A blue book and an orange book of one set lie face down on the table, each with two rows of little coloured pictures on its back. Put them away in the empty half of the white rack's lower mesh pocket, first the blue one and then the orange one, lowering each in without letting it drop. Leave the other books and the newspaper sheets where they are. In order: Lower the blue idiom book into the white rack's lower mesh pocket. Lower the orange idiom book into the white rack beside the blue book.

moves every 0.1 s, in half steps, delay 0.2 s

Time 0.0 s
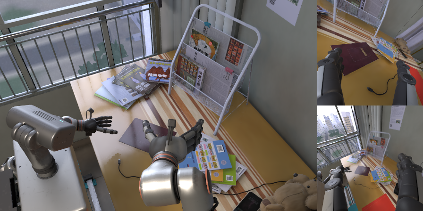C546 R500661385514533593599503484126t500425645i523574647m500574647r477574647e516710290 L422811514592534521534460415126t500576645i523426647m500426647r477426647e318797437

hold
R500494500 L500494500
R500480500e500482500 L500482500e500482500
R500466500e500464500 L500466500e500464500
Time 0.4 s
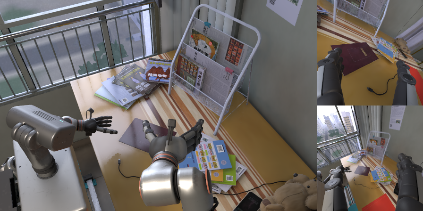C546 R500661385514533593599503484126t500425645i523574647m500574647r477574647e515710290 L422811514592534521534460415126t500576645i523426647m500426647r477426647e318797437

R498454501e500456500 L500454500e498456501
R500452500e500454503 L499452498e497458502
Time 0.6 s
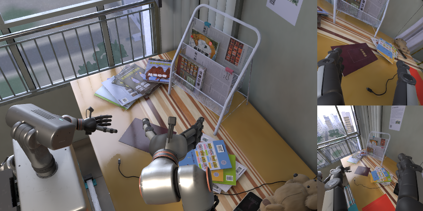C546 R500658385514533593599503484126t500425645i523574647m500574647r477574647e516708290 L422808514592534521534460415126t500576645i523426647m500426647r477426647e318795437

R500458500e500458503 L500456500e498460501
R500462500e500462500 L500462500e500460500
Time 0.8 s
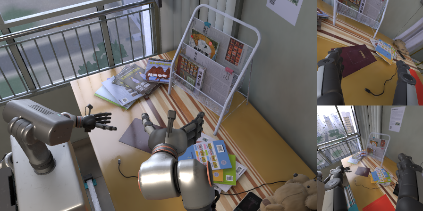C546 R500652385514532593599503484126t500425645i523574647m500574647r477574647e515703290 L422803514592534521534460415126t500576645i523426647m500426647r477426647e318790437

R500470500e499468496 L500472500e505464496
Re501482494 L500486500e506478495
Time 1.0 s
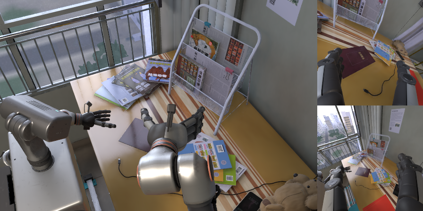C546 R500648385514533593599503484126t500425645i523574647m500574647r477574647e516698290 L422798514592534521534460415126t500576645i523426647m500426647r477426647e317785438

hold
hold
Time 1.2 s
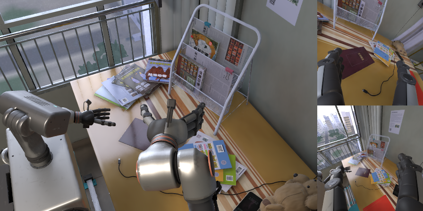C546 R500645386514533593599503484126t500425645i523574647m500574647r477574647e515694290 L422795514592534521534460415126t500576645i523426647m500426647r477426647e317781437

hold
hold
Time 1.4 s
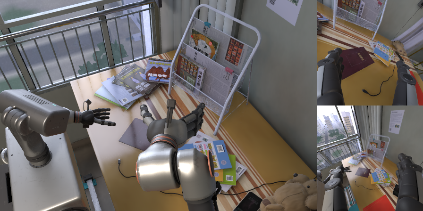C546 R500645385514533593599503484126t500425645i523574647m500574647r477574647e516694290 L422795514592534521534460415126t500576645i523426647m500426647r477426647e318780437

R500498500
B500503497
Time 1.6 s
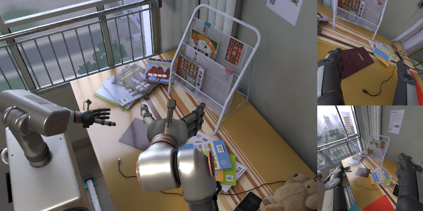C546 R500645385514533593599503484126t500425645i523574647m500574647r477574647e516694290 L422795514592534521534460415126t500576645i523426647m500426647r477426647e318780437

B500510492
B500518485
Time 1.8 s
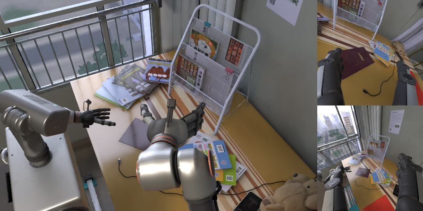C546 R500645385514533593599503484126t500425645i523574647m500574647r477574647e516694290 L422795514592534520534460415126t500576645i523426647m500426647r477426647e318780437

B500525478
B499532472
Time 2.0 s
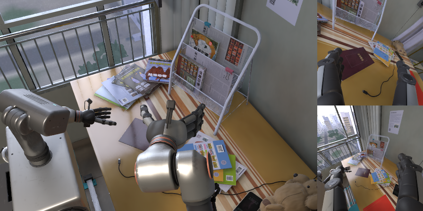C546 R499645385516532593598503482126t500425645i523574647m500574647r477574647e514694290 L424795516592535519533460414126t500576645i523426647m500426647r477426647e318780439

B498538467
B497544462
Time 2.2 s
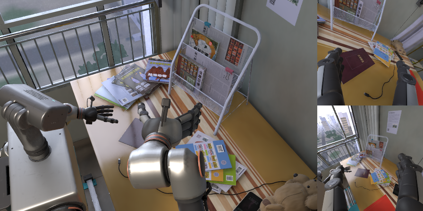C546 R497645387519532593598503479126t500425645i523574647m500574647r477574647e509694291 L426795520593535516530460413126t500576645i523426647m500426647r477426647e318780446

B495549457
B493554453
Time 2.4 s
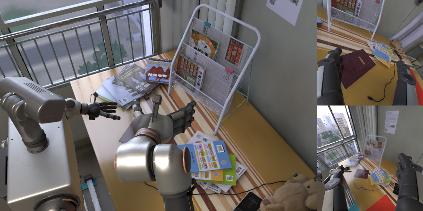C546 R493645390524533591596503473126t500425645i523574647m500574647r477574647e501694292 L430795526593534511525460412126t500576645i523426647m500426647r477426647e318780457

B491557449
B488560445
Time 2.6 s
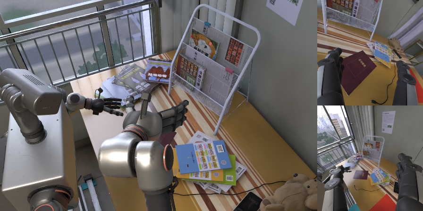C546 R488645392531532589594503467126t500425645i523574647m500574647r477574647e490694295 L435795533594535504519460410126t500576645i523426647m500426647r477426647e318780472

B485561443
B482561441
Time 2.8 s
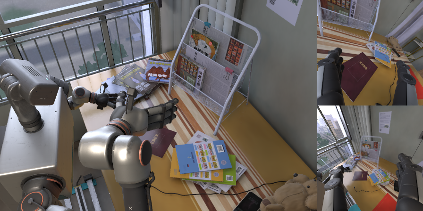C546 R481645396538533587591503459126t500425645i523574647m500574647r477574647e476694298 L440795540594535496511460409126t500576645i523426647m500426647r477426647e319780488

B479560440
B477559439
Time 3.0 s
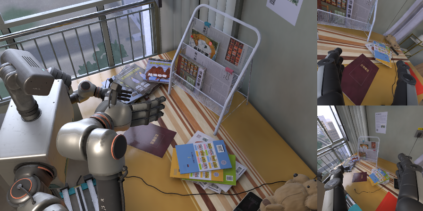C546 R473645399546533583587503451126t500425645i523574647m500574647r477574647e460694303 L445795547593534488503460408126t500576645i523426647m500426647r477426647e320780506

B475557440
B473553441
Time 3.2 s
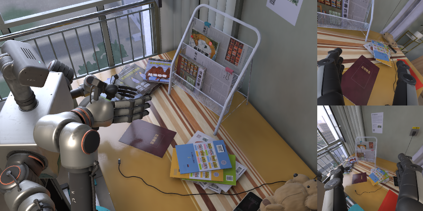C546 R464645402553533578582503443126t500425645i523574647m500574647r477574647e442694308 L450795552592534479494460409126t500576645i523426647m500426647r477426647e322780523

B472548442
B472544444
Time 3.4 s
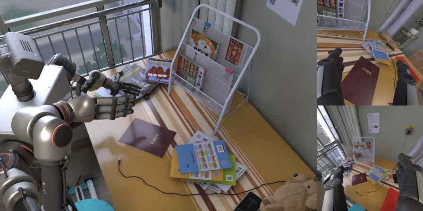C546 R455645406560533573576503436126t500425645i523574647m500574647r477574647e424694314 L454795556589534471486460410126t500576645i523426647m500426647r477426647e324780539

B473540447
B474534451
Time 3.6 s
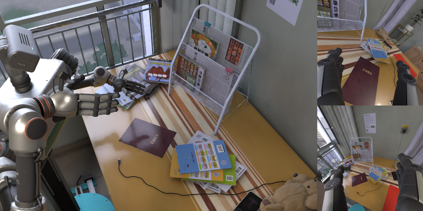C546 R445645409567533567570503429126t500425645i523574647m500574647r477574647e406694320 L458796559586534463478460411126t500576645i523426647m500426647r477426647e327780554

B475529455
B478525460
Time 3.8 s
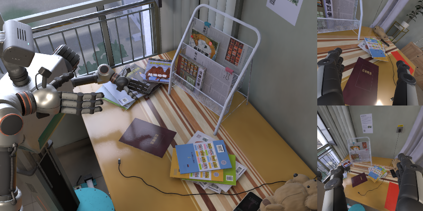C546 R435645411572532561564503423126t500425645i523574647m500574647r477574647e389694326 L461795559583534456470460413126t500576645i523426647m500426647r477426647e331780566

B481521465
B483516470
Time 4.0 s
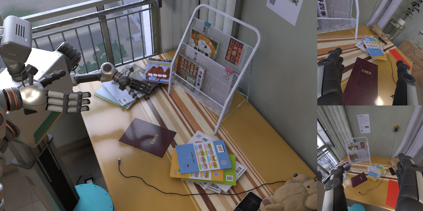C546 R428645413576533556559503419126t500425645i523574647m500574647r477574647e375694332 L463795559580534450465460416126t500576645i523426647m500426647r477426647e334780575

B486512476
B490509482
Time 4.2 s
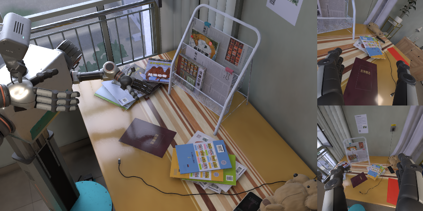C546 R421645414579533552555503416126t500425645i523574647m500574647r477574647e364694336 L464795558577534446460460417126t500576645i523426647m500426647r477426647e336780581

B494506488
hold
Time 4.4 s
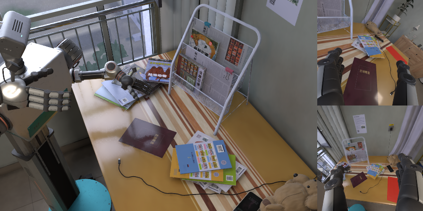C546 R417645415580533550552503414126t500425645i523574647m500574647r477574647e356694340 L465795557575534444457460419126t500576645i523426647m500426647r477426647e338780585

hold
hold
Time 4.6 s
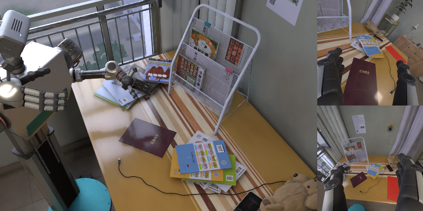C546 R415645415581532548550503414126t500425645i523574647m500574647r477574647e352694341 L465795557574534442456460420126t500576645i523426647m500426647r477426647e339780587

hold
hold
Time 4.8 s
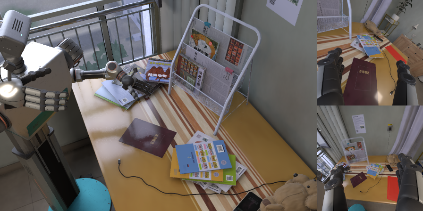C546 R416645415581533549551503414126t500425645i523574647m500574647r477574647e352694341 L466795556574534443456460419126t500576645i523426647m500426647r477426647e339780587

hold
hold
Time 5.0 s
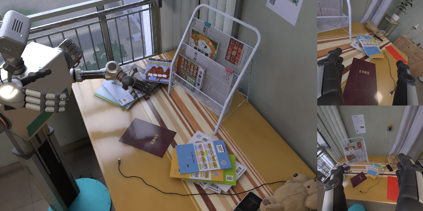C546 R416645414581533549551503414126t500425645i523574647m500574647r477574647e352694341 L466795556574535443456460419126t500576645i523426647m500426647r477426647e339780587

hold
hold
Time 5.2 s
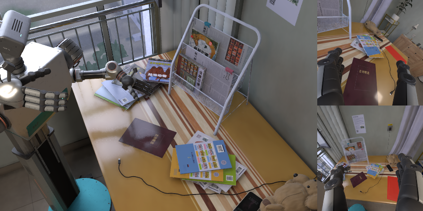C546 R416645415581533549551503414126t500425645i523574647m500574647r477574647e352694341 L465795557574534443456460419126t500576645i523426647m500426647r477426647e339780587

hold
L504504495486502505500t500498500i500502500m500502500r500502500
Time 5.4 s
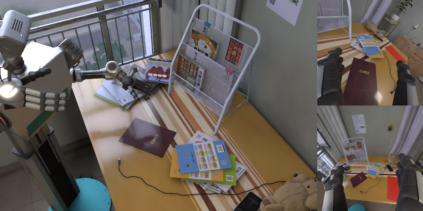C546 R416645415581533549551503414126t500425645i523574647m500574647r477574647e352694341 L466795557574534443456460419126t500576645i523426647m500426647r477426647e339780587

L508510491471504512500t500493500i500507500m500507500r500507500
L516516485452506522500t500488500i500512500m500512500r500512500
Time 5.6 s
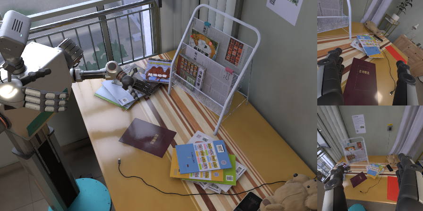C546 R416645414581533549551503414126t500425645i523574647m500574647r477574647e352694341 L466795556574534442456459420126t500576645i523426647m500426647r477426647e339780587

L520520480436508532500t500489500i500511500m500511500r500511500
L523522477434510539500t500491500i500511500m500511500r500511500
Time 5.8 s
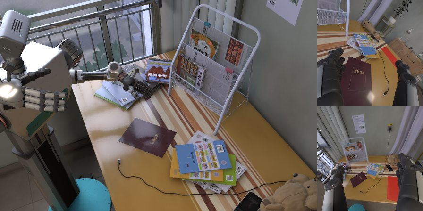C546 R416645414581533549551503414126t500425645i523574647m500574647r477574647e352694341 L467797555571530436458445428122t500571645i523431647m500431647r477431647e342782587

L523522477438510541500t500493500i500511500m500511500r500511500
L520522477442510545500t500494500i500511500m500511500r500511500
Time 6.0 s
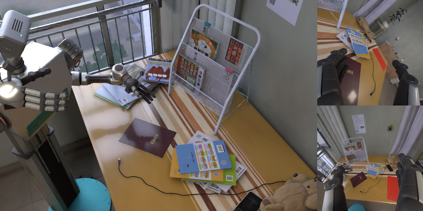C546 R416645415581533549551503414126t500425645i523574647m500574647r477574647e352694341 L469799552565521427465423447107t500564645i523439647m500439647r477439647e347785587

L518520478445512550500t500494500i500511500m500511500r500511500
L518520478449514552500t500493500i500511500m500511500r500511500
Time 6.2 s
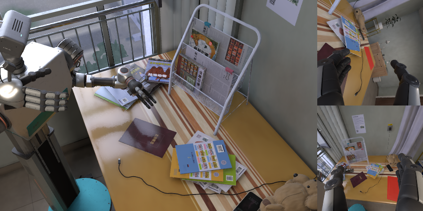C546 R416645414581533549551503414126t500425645i523574647m500574647r477574647e352694341 L471801549559513420477408468097t500560646i523446647m500446647r477446647e353787588

L521520478452514555500t500492499i500511500m500511500r500511500
L520520477457514559500t500491499i500512500m500512500r500512500
